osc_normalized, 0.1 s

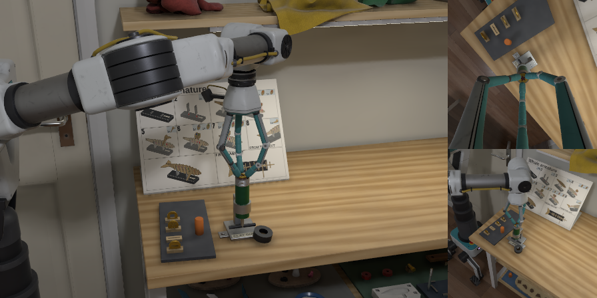R 573 -68 162, 0 0 -100, 87 49 0, 13, tips 0 -10 198, 12 7 199, -12 7 199. Camera 388 -1119 639, 13 92 -37, 99 -14 -1

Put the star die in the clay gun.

[0.003, 0.001, -0.002, 0.000, 0.000, 0.000, 1.00, 0.000, 0.000, 0.000, 0.000, 0.000, 0.000, 0.000, 0.000, 0.000]
